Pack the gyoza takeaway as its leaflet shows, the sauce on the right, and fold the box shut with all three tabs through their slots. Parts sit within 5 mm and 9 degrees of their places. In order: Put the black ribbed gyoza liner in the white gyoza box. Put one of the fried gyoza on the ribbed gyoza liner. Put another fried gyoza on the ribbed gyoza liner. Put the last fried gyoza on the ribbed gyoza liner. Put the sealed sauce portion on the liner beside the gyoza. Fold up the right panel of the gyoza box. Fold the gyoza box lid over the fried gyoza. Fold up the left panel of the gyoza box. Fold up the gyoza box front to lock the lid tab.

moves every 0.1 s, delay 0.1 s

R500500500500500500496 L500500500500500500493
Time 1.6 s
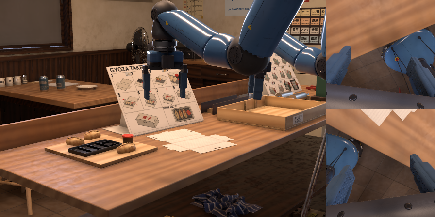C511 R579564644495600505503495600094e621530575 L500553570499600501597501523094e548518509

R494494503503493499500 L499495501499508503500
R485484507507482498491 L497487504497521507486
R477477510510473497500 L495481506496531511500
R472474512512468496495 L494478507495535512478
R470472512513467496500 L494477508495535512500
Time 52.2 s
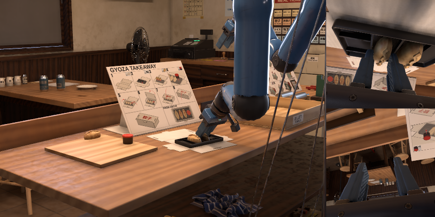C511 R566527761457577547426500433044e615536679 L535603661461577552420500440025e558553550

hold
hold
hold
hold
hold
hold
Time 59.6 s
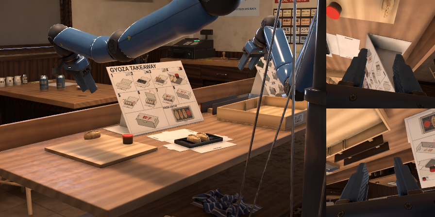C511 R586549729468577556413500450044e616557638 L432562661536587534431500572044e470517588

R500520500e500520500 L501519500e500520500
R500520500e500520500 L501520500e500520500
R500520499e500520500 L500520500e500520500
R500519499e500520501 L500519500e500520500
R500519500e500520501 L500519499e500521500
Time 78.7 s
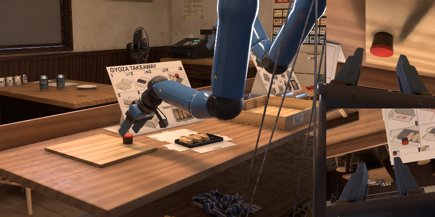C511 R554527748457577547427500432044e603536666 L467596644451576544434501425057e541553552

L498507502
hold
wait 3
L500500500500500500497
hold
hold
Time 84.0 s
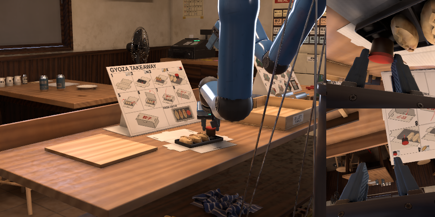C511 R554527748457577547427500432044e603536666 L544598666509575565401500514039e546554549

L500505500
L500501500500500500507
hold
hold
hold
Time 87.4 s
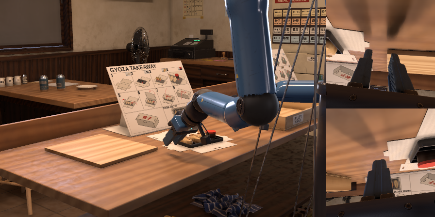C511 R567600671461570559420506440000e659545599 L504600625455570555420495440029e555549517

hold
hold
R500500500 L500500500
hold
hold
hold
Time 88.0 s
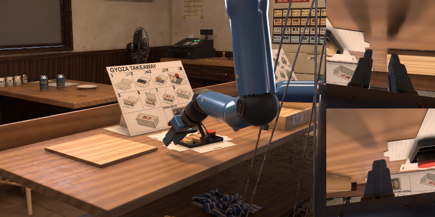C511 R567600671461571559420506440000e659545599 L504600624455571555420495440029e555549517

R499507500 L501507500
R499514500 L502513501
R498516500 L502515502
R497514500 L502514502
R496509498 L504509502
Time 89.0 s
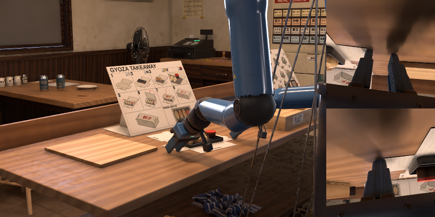C511 R565607670461570560420506440000e658546601 L506607626454570554420495440027e554550518

hold
hold
R498498499 L501499501
R498495499 L500496501500501499500
R498492499 L501493501
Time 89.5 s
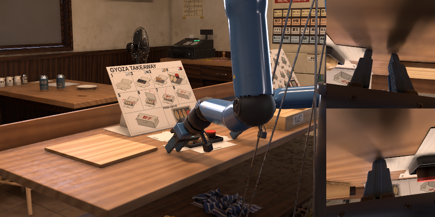C511 R565607670461570560420506441000e658546601 L506607625454570554421494439029e553550518

R498491498 L502491501
R497490497 L503489502
R496489497 L504489503
R495490497 L505489504
R495492497 L505491504
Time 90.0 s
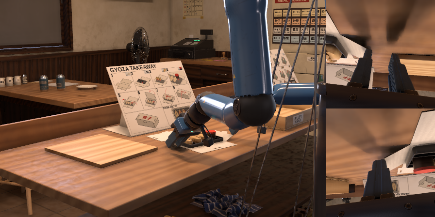C511 R565603670461571559420506440000e659546602 L507603626454570554420494440030e553550518

R498498499 L501498501
R503504503 L496505498
R505508504 L494508496
R505508504 L495506496500500499500
R504506503 L501500500503500496500
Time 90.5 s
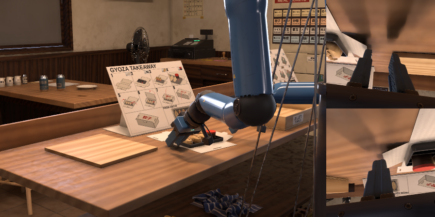C511 R565602670461571559420506440000e659546601 L506602626454570555420495440030e554549517

R503504502 L507495505506500492500
R502504501499500501500 L513497510507500490500
R501505500499500502500 L517503513507500491500
R500505500498500503500 L513510510504500494500
R499504500498500503500 L507513505
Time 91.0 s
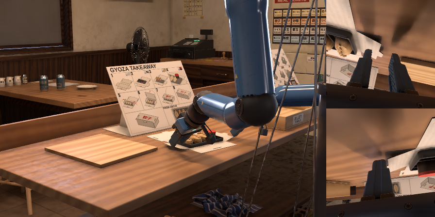C511 R566605671460571558420504440000e658546599 L511602629464570561421511440030e554549517

R498503499 L505509503
R497500497 L504502503501500500500
R497496497 L503496503
R497493498 L503493502
R497491498 L503491502
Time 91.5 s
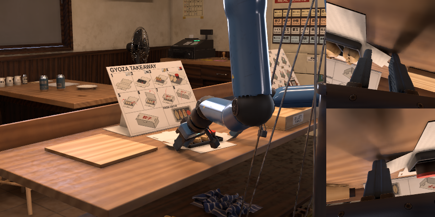C511 R565606670458570557420501440000e658546600 L514605632465570563421514440031e553550518

R496491497 L504491503
R495491497 L504492503
R496492497 L505491504
R497495498 L507491506
L509491507500500501492
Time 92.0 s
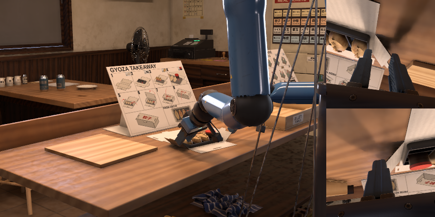C511 R563601669458570557420501440000e659546601 L516601633465570563421514440031e552550518

L509497506500500505500
L509504504500500510485
L505509500501500512500
L501510498501500511479
L500506498501500506500
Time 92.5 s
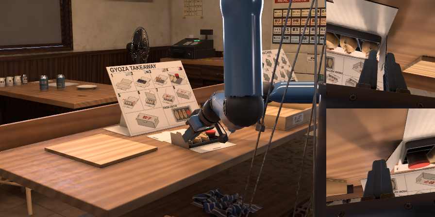C511 R563601669458570557420501440000e659546602 L520600635456564563420504440016e547550520

R499498499
R496496497
R493494495
R491494494499497500500
R490497494498494499500
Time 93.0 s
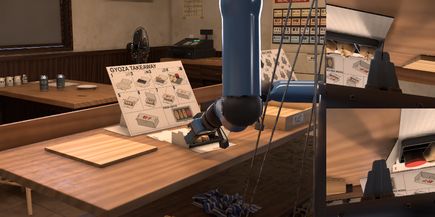C511 R561599667458570557420501440000e659546603 L520602635453561563420500440000e546550519

R491501494497491498500
R492503494497489497500
R493504496497489497500
R494504497498491498500
hold
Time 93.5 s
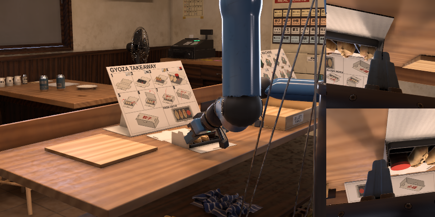C511 R557600664452575546431500428000e656547602 L520602635453561563420500440000e546550519

hold
hold
R508496506
R515491513499500499516
R512480519495502496500
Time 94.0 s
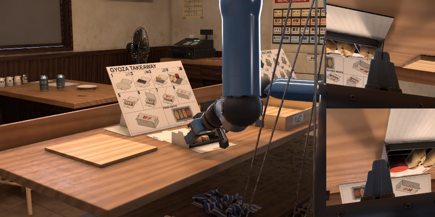C511 R557600665451575544434501425000e656547600 L520602635453561563420500440000e546550519

R504473524492504492526
R492479529491504490500
R481490532491504490522
R475498532491504491500 L500501500501500501500
R473503530492504492506 L500501499502500502500
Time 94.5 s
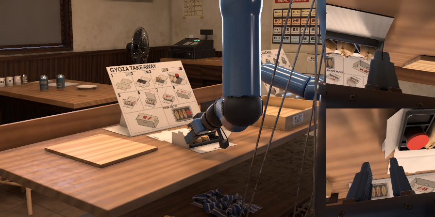C511 R557590678464586535430500429032e638552607 L520602635453561563420500440000e546550519

R474504530493504492500 L500501499503500502500
R474504530493504492506 L500501499503500502500
R473504529493504493500
R473505529493503493506
R474504529493503492500
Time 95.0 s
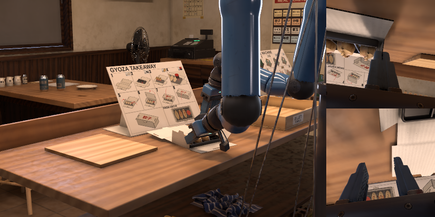C511 R542592695480595524425501434044e612552629 L520601635451557566420500440000e545550518

R474504529493504492506
R474504529493504493500
R474505529493503494503
R477509525494502494500
R482514519495502495500
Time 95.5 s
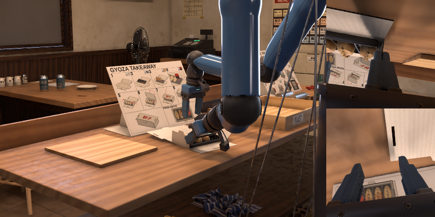C511 R529595710493599513421503439059e589539651 L520601635451557566420500440000e545550518

R490518512
R496521506499501499500
R499522502
R499520500
R502513497
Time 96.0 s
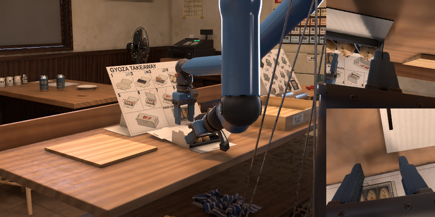C511 R522605717500600506420504441059e578526661 L520601635451557566420500440000e545550518

R504505494
R504501495
hold
hold
R500501499
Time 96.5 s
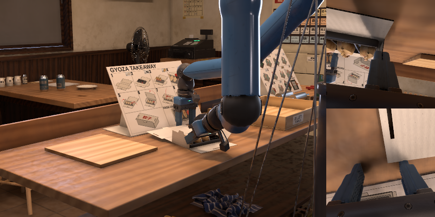C511 R523609716500600506420504441059e579528660 L520602635451557566420500440000e545550518

R500500499
R501493499
R501486498
R500482495500500501500
R500478492499499502500
R502476488498499502500
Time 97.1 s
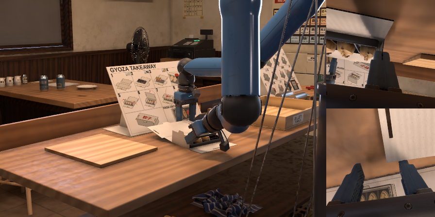C511 R523602715499600507419503441059e581531658 L520602635451557566420500440000e545550518

R504475484
R508475478500500501500
R512476474501500502500
R516479471 L499501501500500499500
R519484470501499501500 L499502501499500499500
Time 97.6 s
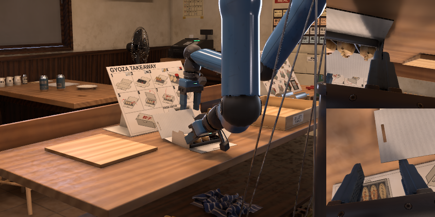C511 R527588705495600507420500441059e589539650 L520602635451557566420500440000e545550518

R522491470 L499502501498500499500
R522498472499500499500 L499502501498500498500
R515512482496500496500 L499502501498500498500
R508525492493500494500
R502531499491500494500 L499501500499500499500
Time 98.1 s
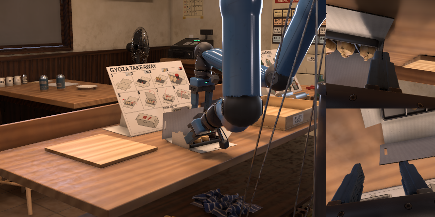C511 R537586692496600506420500440059e599547639 L520602635452561564420500440000e546550519

R499532503492500494500
R499529504494500495500
R500525503496500497500
R499520503
R498516504499500500500
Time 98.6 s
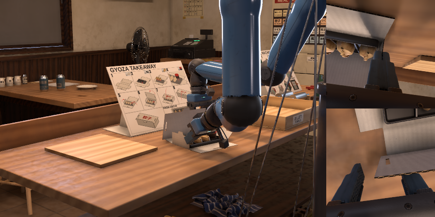C511 R537604693506599492420500440059e594544644 L520602635453562563420500441000e546550519

R498513504
R497510505
R498506503
hold
hold
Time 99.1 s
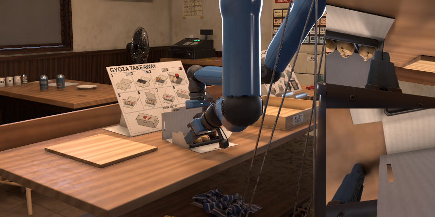C511 R536609694506599491420500440059e592542647 L520602635453561564420500441000e546550519

R502500498
R505500497500501500500
R506500496
R506499496500501500500
R504496496500503500500
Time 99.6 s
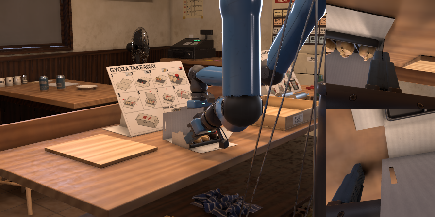C511 R538609693506599492419500441059e594543646 L520602635453562564419500441000e546550519

R504493495499504500500
R504492494499506502500
R504492493498509503500
R505492492497512504500
R506493491497513505500
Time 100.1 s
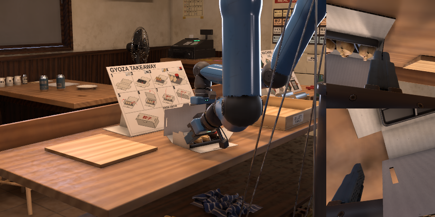C511 R540605691501599490412496453059e597545643 L520602635454562564419500441001e546550519

R506495491498514506500
R506496491499515506500
R506497491499516507500
R506498492499515507500
R505499492500515507500
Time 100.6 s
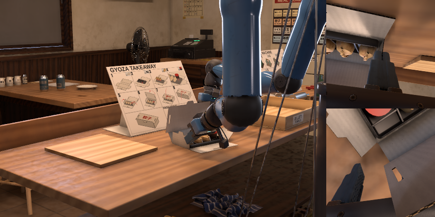C511 R543603687486598489403484480060e606549637 L520602635454562564419500441001e546550519

R503500491500514507500
R495501489500509505500
R488501487500504502500
R485501487500501501500 L499501501
R487501489500500502500
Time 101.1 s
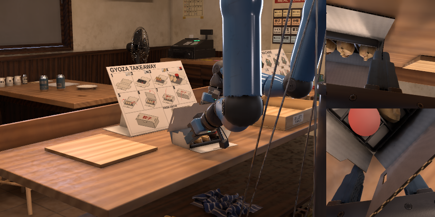C511 R542602682476597493403475497059e613552630 L520602635453562563420500441000e546550519

R492499493501498506500
R496497496502497511500
R499496497502495514500
R501496497502492514500
R502498497501491512500
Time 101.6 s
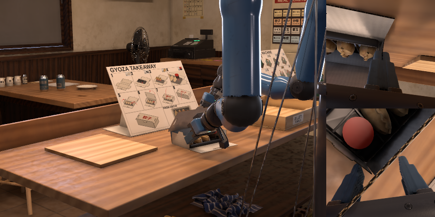C511 R538601678459591494409459490060e617553626 L520602635453561563420500440000e546550519

R501500496500491508500
R501501497499494504500
hold
hold
hold
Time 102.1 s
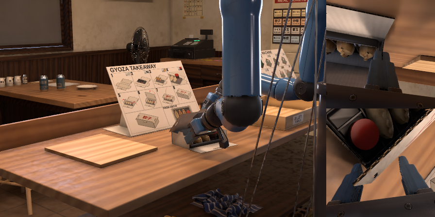C511 R539601677451586489416450481060e620553623 L520602635453562563420500440000e546550519

R499500499500494499500
R497501497500487499500
R496502497501484499500
R497502497501483499500
R498502497501484500500
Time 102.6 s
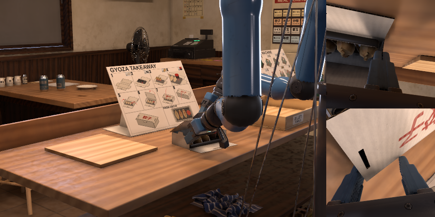C511 R538601676455587481420451465060e617553627 L520602635453562563420500440000e546550519

R498502497501486500500
R496502495501489499500
R495502494501492499500
R496502494501495499500
R498502495
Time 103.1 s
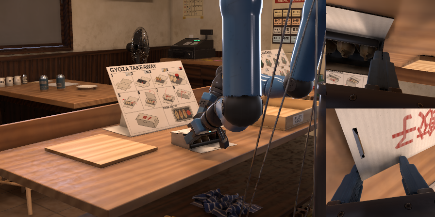C511 R537601675460588474429452448061e614552631 L520602635452562563420500440000e546550519

R502501494501500500500
R506500492502500500500
R508500489502500500500
R507500489
R504501492500499500500
